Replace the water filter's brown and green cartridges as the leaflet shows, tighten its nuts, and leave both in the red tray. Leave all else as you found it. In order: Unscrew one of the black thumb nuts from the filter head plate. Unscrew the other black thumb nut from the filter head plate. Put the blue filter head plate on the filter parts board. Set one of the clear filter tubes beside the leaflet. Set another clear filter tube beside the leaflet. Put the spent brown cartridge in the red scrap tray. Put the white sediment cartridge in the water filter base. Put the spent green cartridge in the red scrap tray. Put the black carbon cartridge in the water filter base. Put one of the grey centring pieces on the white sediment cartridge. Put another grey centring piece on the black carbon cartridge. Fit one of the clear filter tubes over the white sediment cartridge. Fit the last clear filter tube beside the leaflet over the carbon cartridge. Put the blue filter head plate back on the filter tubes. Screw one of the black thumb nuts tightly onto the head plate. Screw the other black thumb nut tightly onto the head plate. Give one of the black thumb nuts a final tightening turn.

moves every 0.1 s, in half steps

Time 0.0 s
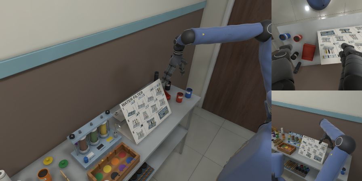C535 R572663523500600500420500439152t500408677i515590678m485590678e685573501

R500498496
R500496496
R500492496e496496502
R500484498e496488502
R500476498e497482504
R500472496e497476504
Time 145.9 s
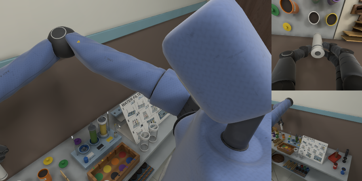C535 R341687370483598513437500422029t500474676i515526678m485527678e436561419

R556420533500472500500i500493498e552442563
R575440546500462500500i500492498e563454580
R585458552501456497500t500511497m500490498e572464588
R590466554501454497500e578472590
R590468554499454498500e583474587
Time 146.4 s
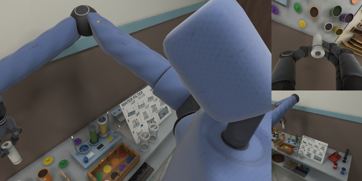C535 R358672381480598508464500407029t500475676i515526678m485527678e455547441

R589470552499454498500e589476586
R590470554501454497500e591482581
R590470554501452497500t500510497i500493498m500491497e594490579
R590470554499452498500e600492576
R588468555499454498500t500509497i500494498m500492497e603492569
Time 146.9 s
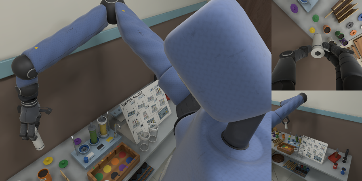C535 R384664397479598498512500401029t500475676i515526678m485527678e481541463

R588468555499454498500e602498563
R590470554501454497500e603502561
R590468554501454497500t500510497i500493498m500491498e605506555
R588470555501454497500t500511497i500492498e607510551
R587474551501454497500m500490497e601532553
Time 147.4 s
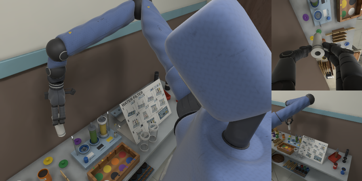C535 R409656412482598489553500415029t500475676i515526678m485527678e511540479

R579488546501458497500e587564556
R567510541501464497500e570578551
R550544530501474497500t500510497i500493499m500491498
R530572518501482497500
R514590506t500509497i500494498m500492498
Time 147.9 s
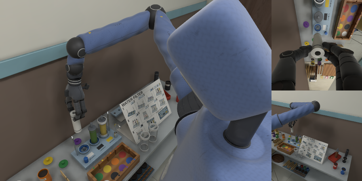C535 R424663422486598484576500434029t500475677i515526678m485527678e526556490

R506600499t500508497e488548511
R504604498t500507498i500495498m500493498e480544506
R504600498i500496499
R504586498i500495499e491566512
R504568498t500508497e498564513
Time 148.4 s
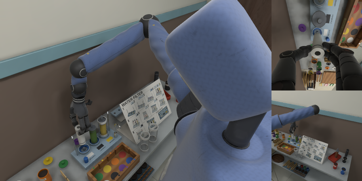C535 R425688423488598484576499435030t500474677i515526678m485527678e521569491

R504546500e502538508
R504524498
R500508496
Rt500509497i500493498m500491498
Rt500510497
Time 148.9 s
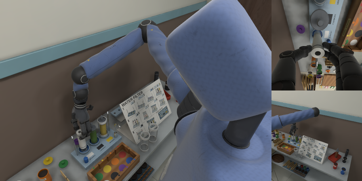C535 R425698423487598484576500435029t500475676i515526678m485527678e519574492

hold
R504498498m500491497
Rt500509497
hold
R501496497
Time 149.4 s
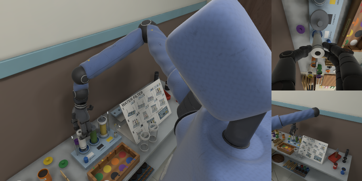C535 R425698423487598484576500435029t500475676i515526678m485527678e520574492

hold
hold
R501496497
hold
R501496497
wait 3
R502498499
R502500499
R503504496
R503508496
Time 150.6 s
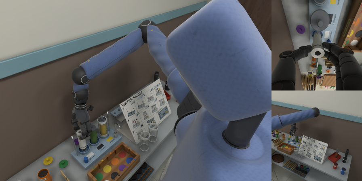C535 R425699423487598484576500435029t500475676i515526678m485527678e520574492

R501508497
R501506497
R501506497
R503508496
R503508496
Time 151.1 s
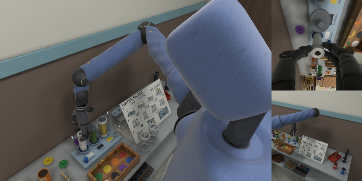C535 R425702423487598484576500435029t500475676i515526678m485527678e519576492

R501508497
R501506497
R503506496
R503506496
R501508497e505522504
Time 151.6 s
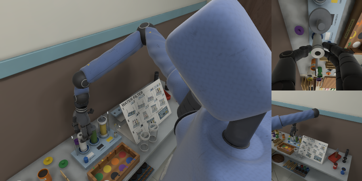C535 R425705423487598484576500435029t500475676i515526678m485527678e518577492

R501508497e508530507
R502508499e507524505
R502506499
R501506497
R501506497
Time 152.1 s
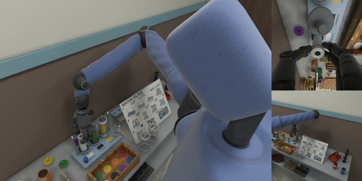C535 R425707423487598484576500435029t500475676i515526678m485527678e518582493

R503506496
R503496496t500511497i500493498m500491498
hold
hold
hold
hold
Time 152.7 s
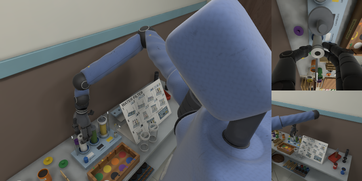C535 R425707423487598484576500435029t500474676i515525677m485527678e518582493

hold
R501496497t500505498i500496499m500495499
R501494497t500500499i500499500m500499500
R501490497t500498500i500501500m500501500
R501488497t500498500i500503500m500503500
R501488497t500497500i500504500m500504500
R501484497t500491500i500508500m500508500
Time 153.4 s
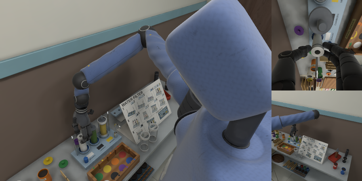C535 R425706423487598484576500435035t500471676i515528678m485530678e519581493

R501464497t500490500i500509500m500508500
R503442496
R503418496i500504500e519468501
R503402501e520462499
R511406508504500495500e521460500
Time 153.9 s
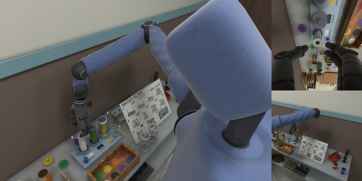C535 R425689423486598484576500435053t500461677i515537678m485537678e523574493

R521424518508498494500t500498500i500502500m500502500
R530456534512498489500
R538490545515500485500m500501500
R541514546516500487500
R537526539514500488500e495500498
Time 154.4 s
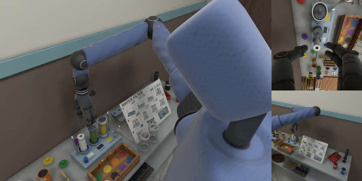C535 R434680433495600494576500435057t500460676i515539678m485539678e527569493

R528524526510500490500
R517514514508500494500
R510506506
hold
hold
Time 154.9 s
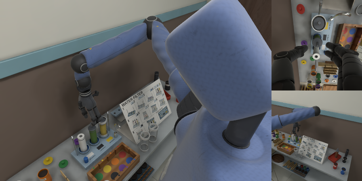C535 R438684438500600500576500435057t500460676i515539678m485539678e525569493

hold
hold
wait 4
R504516498
R504538498
R503554496
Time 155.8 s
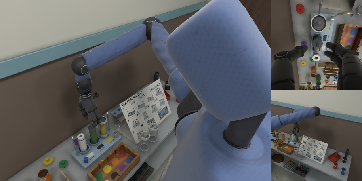C535 R438689438500600500576500435057t500460676i515539678m485539678e524571493

R501560497t500504500i500496500m500496500e489526501
R501562497t500505500i500495500m500495500e489524501
R504556498
R503544496t500503500
R503530496t500503500i500497500m500497500
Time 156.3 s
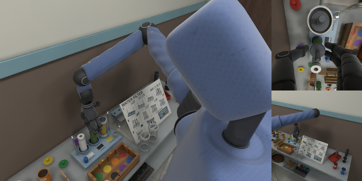C535 R438705438500600500576500435047t500464677i515534678m485534678e520577493

R503516496t500505500i500490500m500495500
R504506498t500505500i500496500m500495500
Rt500505500i500495500m500495500
R501498497t500505500i500497500m500495500
Rt500501500i500499500m500499500
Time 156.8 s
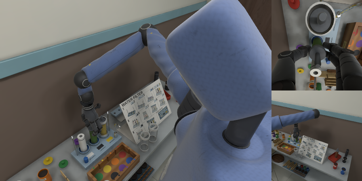C535 R438708438500600500576500435033t500472677i515526678m485527678e520579493

Rt500505499i500496499m500496499
R501492497t500509497i500493498m500493498
R501472497t500511496i500492497m500491497
R503448496i500493498
R503424496t500511497i500492498m500491498e515468499
